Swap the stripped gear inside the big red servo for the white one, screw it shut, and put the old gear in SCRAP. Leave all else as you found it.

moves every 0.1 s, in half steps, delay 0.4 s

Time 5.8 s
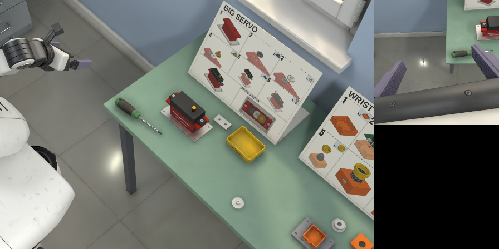C557 R429792497542569559583497444110e342816455

hold
R500496500
R500484500e500484500
R500468500e500470500
R500456500e500456500
R500448500e501448501
R500448500e500448500
R500452500e500452500
R500456500e500456500
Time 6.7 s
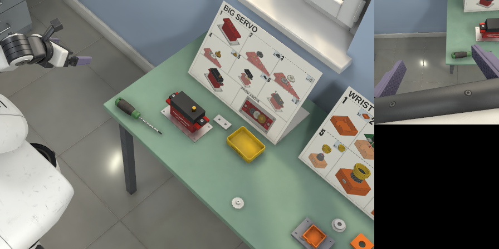C557 R429787497542569559583497444110e342813455

R500460500e500460500
R500462500e500462500
R500462500e500462500
R500464500e500464500
R500470500e500468500
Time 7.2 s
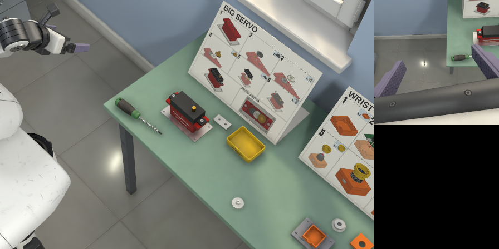C557 R429774497542569559583497444110e342799455

R500480500e497476497
Re499490496
R500498500e501500501
Re501500501
hold
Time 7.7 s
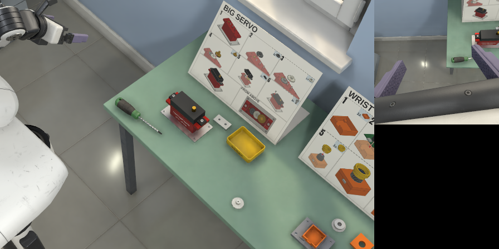C557 R429765497542569559583497444110e342790455

hold
R513540507479488492460e488488484
R525586515459474483460
R528604518452466482460
R529604516451466483460
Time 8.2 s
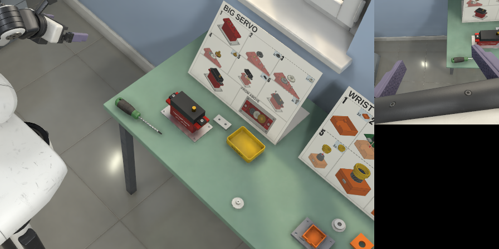C557 R429764497542569559583497444110e342789455

R529602516451464486460
R529600516451464489465
R529600516454462492500
R528600518455460493500
R529598516455460496500
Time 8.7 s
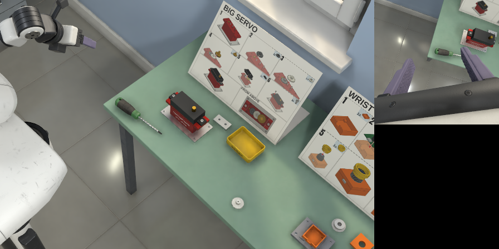C557 R435787500539582541591469473070e342792456

R529598516455460499500
R526598516455460502500
R526598516456458503500
R529596516456458506500
R529596516457458507500
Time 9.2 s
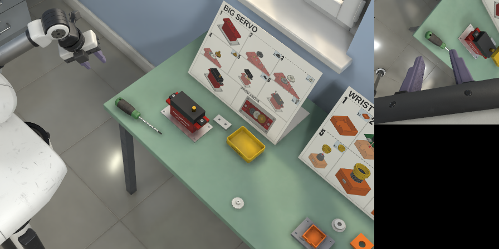C557 R443814505535593515590463523042e349800462

R529596516459458512500
R525590515463460513500
R517556509476476509500
R506520503
R500500500500498500500
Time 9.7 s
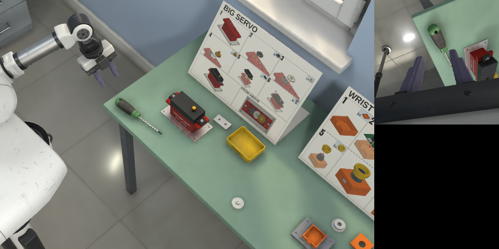C557 R451840509529595488573486567042e359809469

hold
hold
R512538492
R522574482e509544489
R523578481e512548489
